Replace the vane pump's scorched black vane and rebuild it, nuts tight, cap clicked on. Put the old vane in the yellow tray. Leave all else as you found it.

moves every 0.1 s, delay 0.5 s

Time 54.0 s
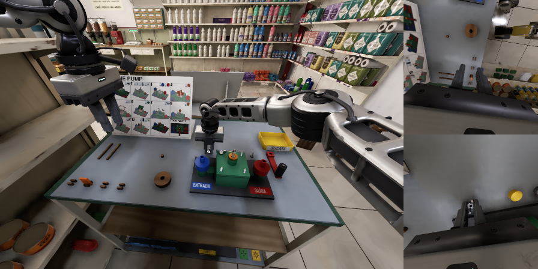C538 R507610357500600500600500491013e556534308 L443549320500600500483500401026e396491266 E497538

hold
R500488500
R500474499
R501461498500498500500
R503457494500494500500
R506462489500483500500
R509472484500471500473
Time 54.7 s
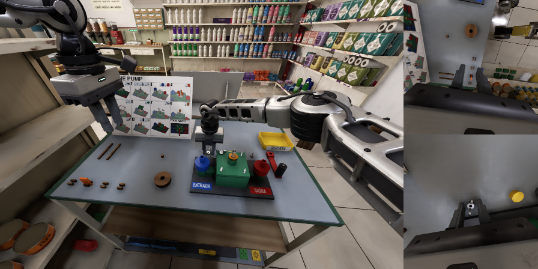C538 R507610356500600500600500491027e556534308 L443549320500600500483500401026e396491266 E497538

R512476479499463500500
R513476476499461500500e525482492
R511481480500466500500
R507488486500474500500
R504498492499485500500
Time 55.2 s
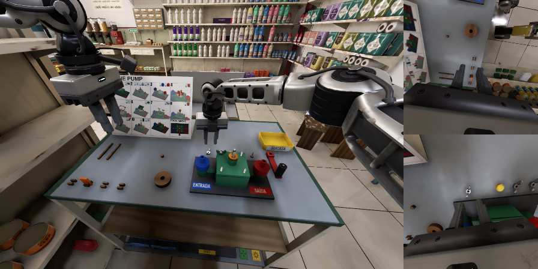C538 R508591353500600500600500509027e562524307 L443549320500600500483500401026e396491266 E497538

R503504495
R502505497
hold
hold
hold
